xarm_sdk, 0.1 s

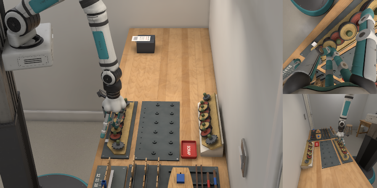R 403 -212 68, 0 0 -100, 94 -35 0, 0, tips 0 -7 147, 104 -34 137, 7 3 150, -6 3 150, -103 -34 138. Base. Camera 293 -1779 1173, 12 84 -52, 99 -17 -4
arm.set_servo_cartesian([403.4, -211.6, 67.9, 179.9, -0.1, 69.6])
arm.set_gripper_position(0)
arm.move_thumb(0.0, -6.6, 147.0)
arm.move_index(104.0, -33.7, 136.9)
arm.move_middle(6.7, 3.5, 150.4)
arm.move_ring(-6.1, 3.5, 150.2)
arm.move_little(-102.7, -33.7, 137.9)
base.move(0.0, 0.0, 0.0)

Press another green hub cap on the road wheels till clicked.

arm.set_servo_cartesian([402.5, -211.2, 57.9, 180.1, -0.2, 69.6])
arm.move_thumb(0.0, -1.8, 143.7)
arm.move_index(103.8, -33.8, 136.4)
arm.move_middle(0.2, -0.3, 147.3)
arm.move_ring(0.4, -0.3, 146.8)
arm.move_little(-105.5, -34.1, 135.2)
